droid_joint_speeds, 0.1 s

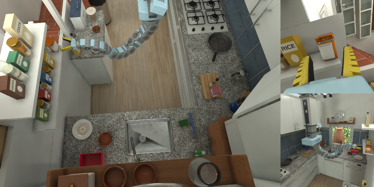R joints 74 18 -8 25 143 21 8, 277 -770 577, -8 -100 0, -100 8 0, 86. Torso joints 405. Base. Camera 1234 -140 1806, -35 0 -94, 7 100 -2

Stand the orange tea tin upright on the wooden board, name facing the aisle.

[0.06, 0.02, -0.01, -0.04, 0.01, -0.03, 0.05, 0.07, 0.000, 0.000, 0.000, 0.00]
